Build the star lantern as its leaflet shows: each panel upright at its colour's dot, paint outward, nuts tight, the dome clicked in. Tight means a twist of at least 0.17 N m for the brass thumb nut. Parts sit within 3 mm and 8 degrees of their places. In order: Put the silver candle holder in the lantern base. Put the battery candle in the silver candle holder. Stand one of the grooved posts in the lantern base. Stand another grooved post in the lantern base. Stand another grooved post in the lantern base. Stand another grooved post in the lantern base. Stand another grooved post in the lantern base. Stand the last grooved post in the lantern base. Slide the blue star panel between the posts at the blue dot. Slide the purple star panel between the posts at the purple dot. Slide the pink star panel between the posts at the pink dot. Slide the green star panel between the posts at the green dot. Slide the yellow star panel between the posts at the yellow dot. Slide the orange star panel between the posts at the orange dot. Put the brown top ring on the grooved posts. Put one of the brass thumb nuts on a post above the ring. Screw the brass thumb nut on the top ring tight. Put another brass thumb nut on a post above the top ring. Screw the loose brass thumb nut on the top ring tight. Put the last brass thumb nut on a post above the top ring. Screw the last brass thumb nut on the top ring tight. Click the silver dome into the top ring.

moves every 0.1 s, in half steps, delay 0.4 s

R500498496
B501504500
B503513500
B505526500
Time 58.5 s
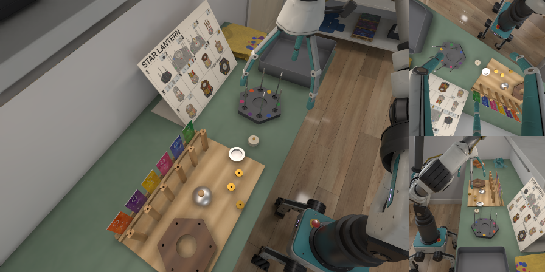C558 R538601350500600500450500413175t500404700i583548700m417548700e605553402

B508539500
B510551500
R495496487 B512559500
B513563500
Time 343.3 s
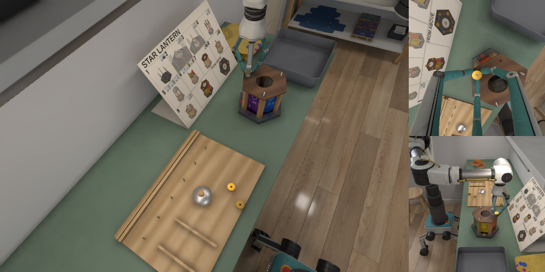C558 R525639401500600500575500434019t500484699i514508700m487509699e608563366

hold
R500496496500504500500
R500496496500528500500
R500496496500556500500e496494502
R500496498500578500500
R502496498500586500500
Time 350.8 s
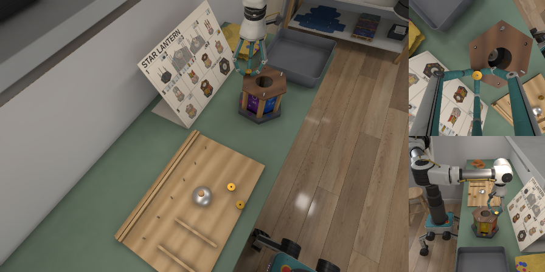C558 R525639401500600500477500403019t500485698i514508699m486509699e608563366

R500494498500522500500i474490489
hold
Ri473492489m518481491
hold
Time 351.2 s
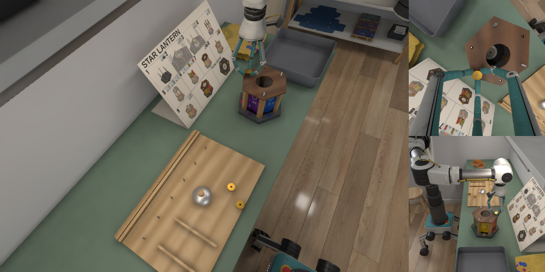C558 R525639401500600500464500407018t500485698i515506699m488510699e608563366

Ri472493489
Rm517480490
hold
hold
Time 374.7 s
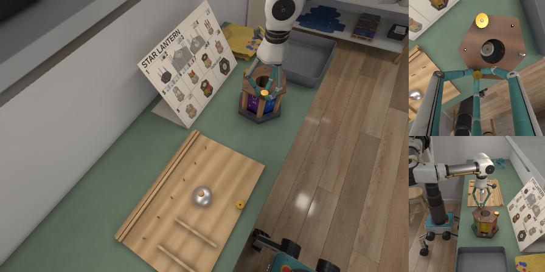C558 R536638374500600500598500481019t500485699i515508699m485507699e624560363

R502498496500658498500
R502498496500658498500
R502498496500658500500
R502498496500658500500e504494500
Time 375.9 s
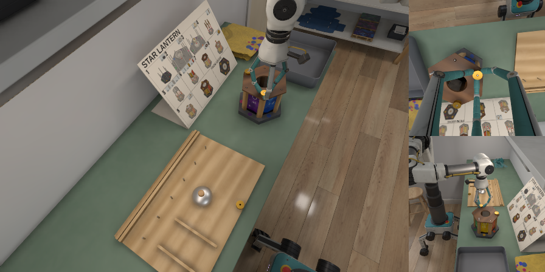C558 R536638374500600500404500471019t500486699i515508700m485508699e625560362

Ri487495496
Rt500503499i493498498m505498498
R500498496500498500500t500500499i500500501m500499500
R500498496500494500500t500499500i501501500m499500500
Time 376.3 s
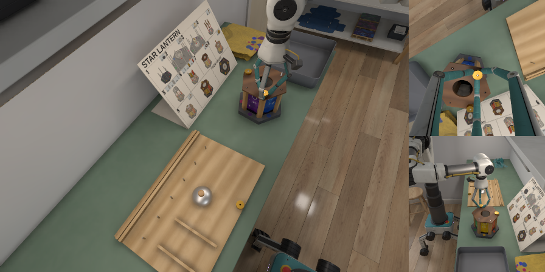C558 R536638374500600500400500497020t500485699i515509699m486509699e625560362

R500498496500488500500t500498500i501501500m499501500
R500498496500462500500t500498500i502501499m499502500
R500496498500418500500t500497500i502501500m498502500
R500496498500378500500i502501500
R500496498502354500500t500497500
R498496498502346502500m499500500
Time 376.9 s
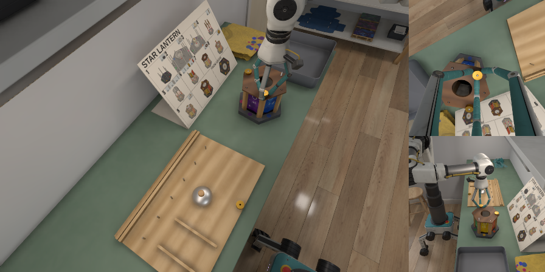C558 R536638374500600500400500492024t500483699i517510700m483510699e625560362

R498496498500344502500t500498501
R500498498500344500500m499500500
R500498498500344500500
R498498496502344500500e500494502
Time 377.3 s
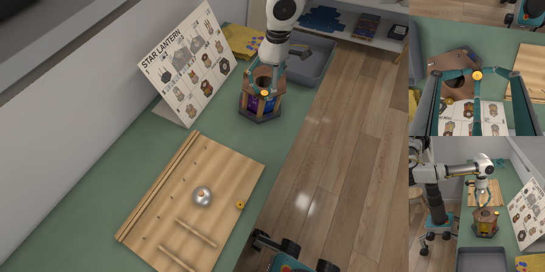C558 R536638374500600500425500433030t500479699i519511700m482511699e624560362

R498496496500342500500
R498496496500342500500
R500496496500342500500
R502498496500344502500
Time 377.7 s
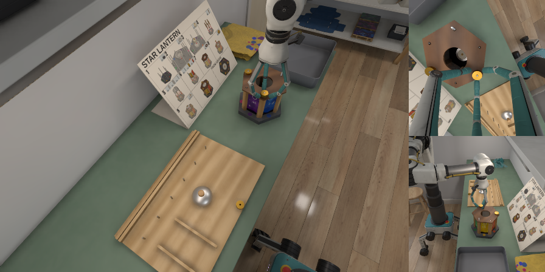C558 R536638374500600500504500400031t500478700i519511700m481511699e624560362

R502498496500344502500
R500498496500344502500
R500496496500342500500
R500498496500342500500
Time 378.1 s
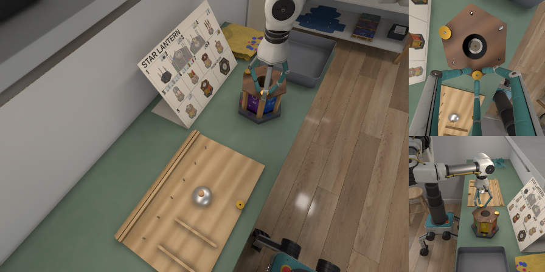C558 R536638374500600500580500440031t500478700i519511700m481511699e624560363

R502498496500342500500
R502498496500344502500
R502496496500344502500
R502496496500344500500e504494500
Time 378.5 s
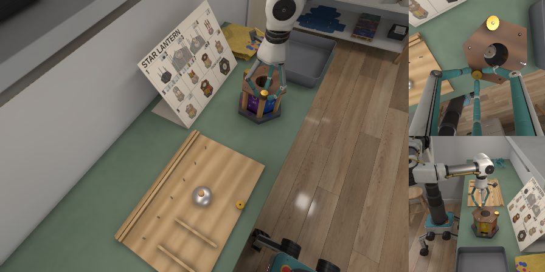C558 R536638374500600500597500523031t500478700i519511700m481511699e624560362

R500496496500344500500
R500496498500344500500
R500498498500342500500
R502498498500342500500
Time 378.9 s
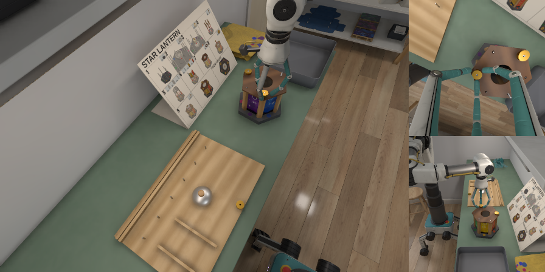C558 R536638374500600500544500590031t500478700i519511700m481511699e624560362

R502498498500342500500
R502496498500370500500
R500498498500416500500
hold
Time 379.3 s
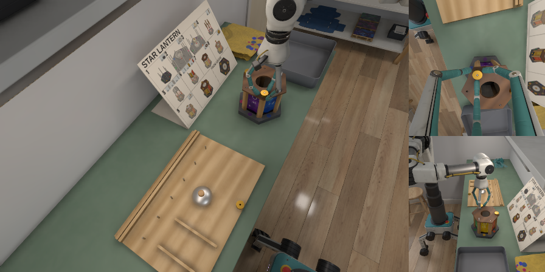C558 R536638374500600500459500591031t500478700i519511700m481511699e624560362

hold
R500496496
hold
Rt500504500i497498500m502499500
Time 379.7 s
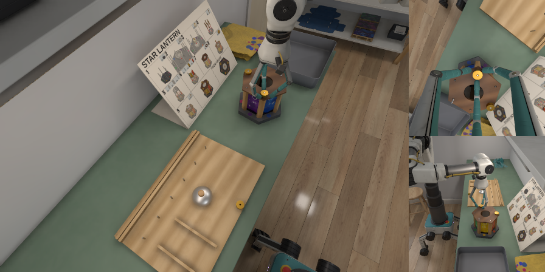C558 R537638374500600500411500545031t500478700i519511700m481511699e624560362

R500496496500504500500t500506500i495497500m504498500
R500496498500506500500t500506500m504498500
R500496498500506500500t500506500i499500500m504498500
R500498498500514500500t500502500m504497500
R500498496500554500500t500503499i495498499m502498499
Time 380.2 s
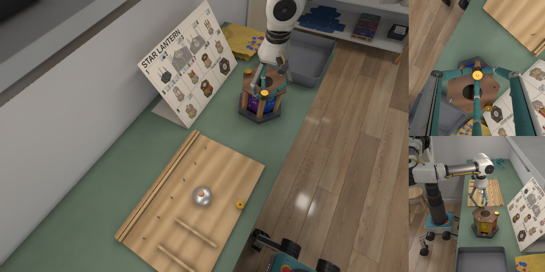C558 R537638374500600500410500543028t500480700i517510700m482511699e624560362

R500498496500600500500t500507497i489494496m507496497
R498498496500636500500t500509496i487493495m509494496
R498498496502652500500i488494496
R498498496502656500500m509495497
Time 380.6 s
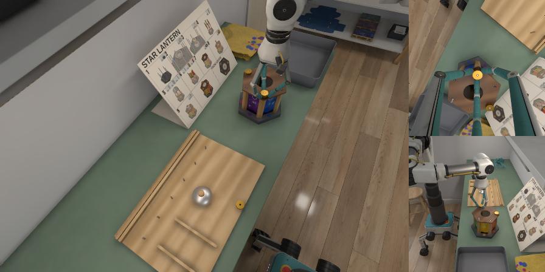C558 R537638374500600500412500548022t500484700i517509700m485509700e624560362

R500496498500658500500t500509498i487494496m510495497e502496500
R500496498500658500500t500510497i485493495m512494496
R500496498500658500500t500511496i484493494m513492495
R500498498500658500500t500512496m513493495
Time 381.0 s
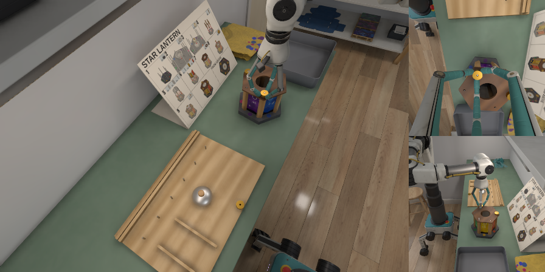C558 R536638373500600500466500594020t500485699i515508699m485508699e624560362

R500498498500658500500
R500496498500658500500t500511497i484493495
R500496498500658498500
R502496498500658498500
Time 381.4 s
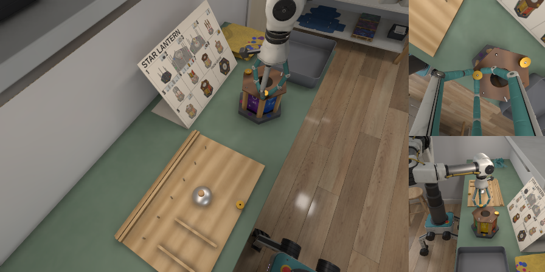C558 R536638373500600500552500586019t500485699i515508699m486508699e624560362

R502498498500658498500e500494502
R502498498500658498500
R502496498500658500500
R502498498500658500500
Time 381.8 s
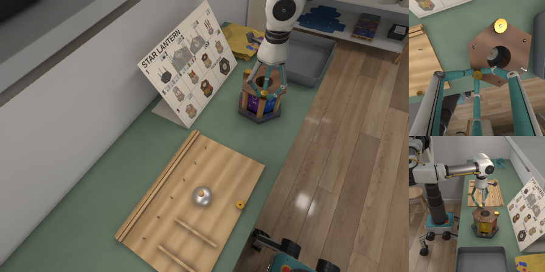C558 R536638374500600499599500514019t500485699i516508700m486508699e624560362

R502498496500658500500
R502498496500658498500
R502496496500658498500
R502496496500656498500
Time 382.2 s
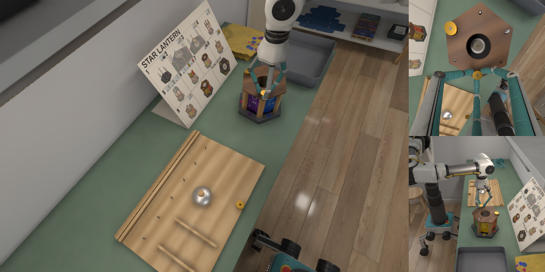C558 R536638374500600500573500432019t500485699i515508700m485508699e624560363

R502498496500656500500i484493494m514495495
R503498494500658500500
R503496494500658500500
R501496494500658500500
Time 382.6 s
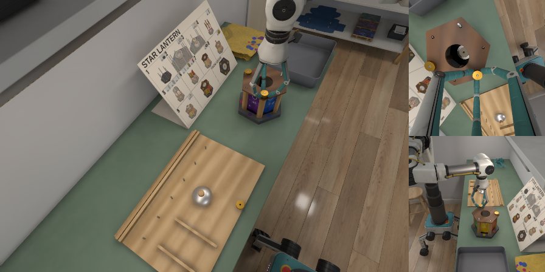C558 R536638374500600500493500400019t500485699i515508700m485508699e624560362

R501498494500650500500
R498498496500608500500i484495495m514492495
R498496496500562500500
hold
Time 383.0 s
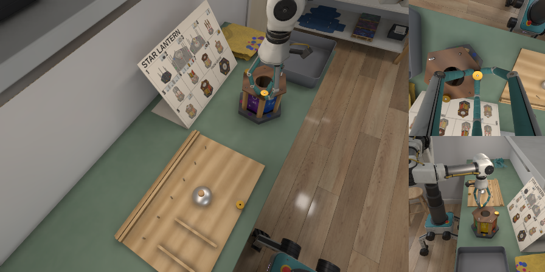C558 R537638374500600500419500442019t500486699i515508699m486509699e625560362

hold
Ri483496495m513491495
hold
R500498498500498500500t500505499i491498498m507496498
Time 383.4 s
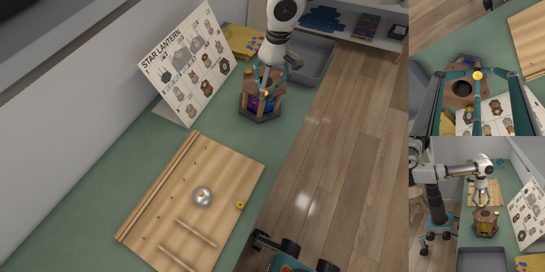C558 R537638374500600500400500496019t500486699i515507699m486510699e625560362

R500498498500494500500t500501500i500499500m501501500
R500498498500492500500t500499500i501499500m500502500
R500498496500488500500t500499500i502500500m499502500
R500498496500462500500t500498500m499502500e504494500
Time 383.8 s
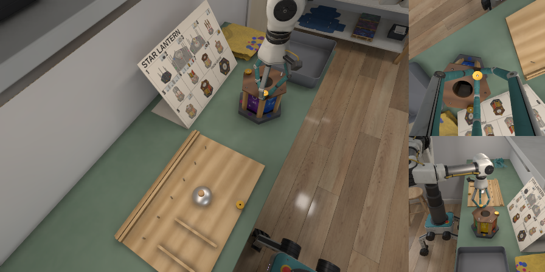C558 R537638374500600500400500498020t500486699i515508699m485509699e625561362

R500498498500418500500t500498500i502501500m498501500
R500496498500378500500t500496500i503502500m497501500
R498496498500354500500t500496500
R500498498500346500500i501502500m499500500
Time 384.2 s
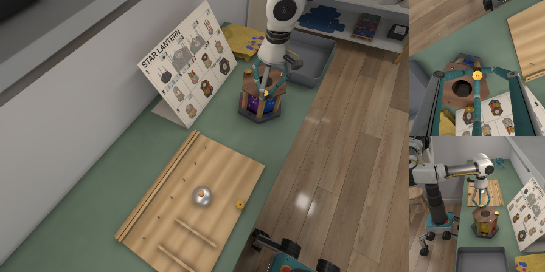C558 R536638374500600500400500493024t500483700i517508700m484511699e624561362

R498498498500342502500
R500496498500342502500t500499500
R498496498500342502500
R500496496502342500500
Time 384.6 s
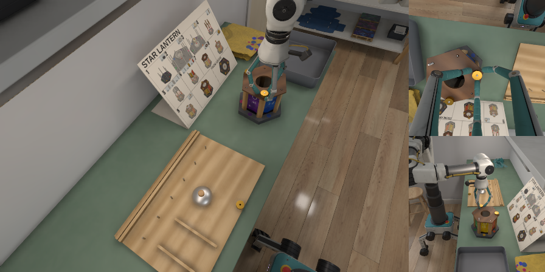C558 R536638374500600500425500434031t500479700i520510700m481512699e624560362

R498498496502342500500e500492502
R500498496500344500500
R500496496500344500500
R500498496500344502500
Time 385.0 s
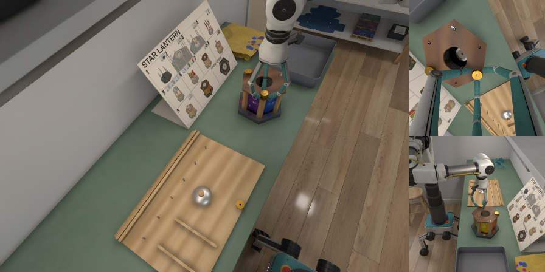C558 R536638374500600499504499400032t500478700i520511700m481512699e624560362

R500498496500342502500
R500496496500342502500
R500496496500342500500
R500496496500342500500
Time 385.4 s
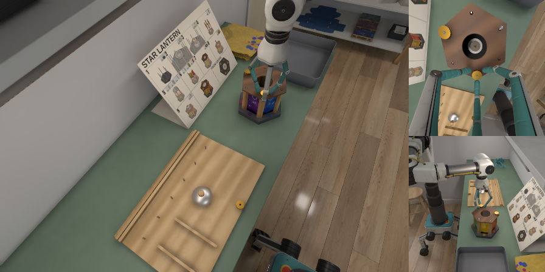C558 R536638374500600500580500440032t500477700i520511700m481512699e624559363

R500496496500342500500
R502498496500344500500
R502498496500344500500
R502498496500344502500
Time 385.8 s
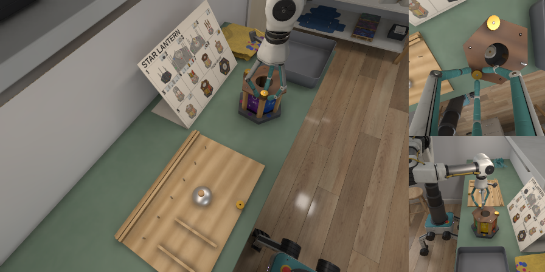C558 R536638374500600500597500524032t500477700i520511700m481512699e624560363

R502496498500342502500
R502498496500342500500
R502498498500342500500
R500498498500342500500
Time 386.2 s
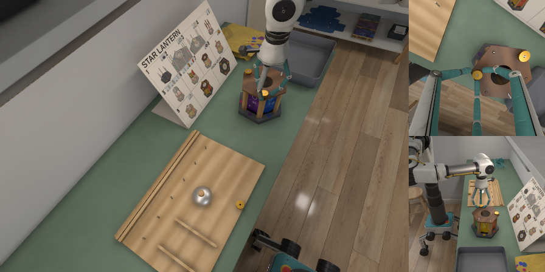C558 R536638374500600500543500590032t500477700i520511700m481512699e624560363

R500496498500342500500e504496500
R502496498500370500500
R500496498500416500500
hold
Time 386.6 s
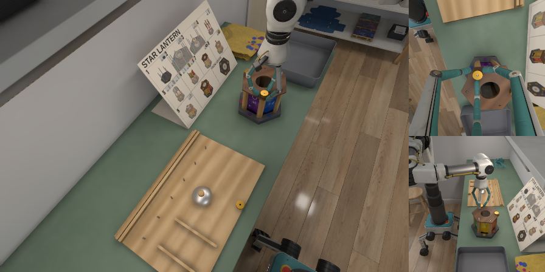C558 R536638374500600500457500591032t500477700i520511700m481512699e624560362

hold
hold
hold
R502498496500502500500t500504500i497498500m502498500
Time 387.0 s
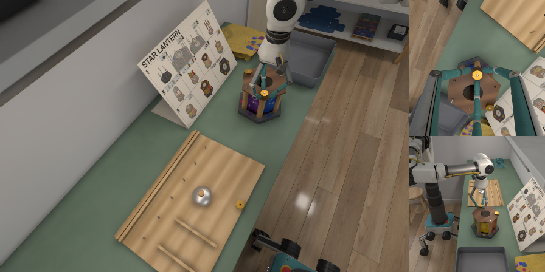C558 R536638374500600500410500544032t500477700i520511700m481512699e625560362

R502498496500506500500t500506500i495497500m504497500
Rt500506500i495497500m504497500
R500496496500516500500t500506500i495497500m504497500
R500496496500554500500t500506500i499500499m500499500
R500496496500600500500t500503499i494497498m504498499
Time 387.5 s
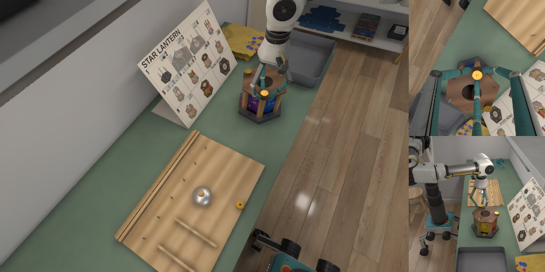C558 R536638374500600500409500542031t500479700i519511700m481511699e624560362

R500498496502636500500t500507497i488494496m510495497
R498498498502652500500t500509496i484493495m513492495
R500496498502656500500t500507497i486496496m510493496
R500496498500658500500i485497495
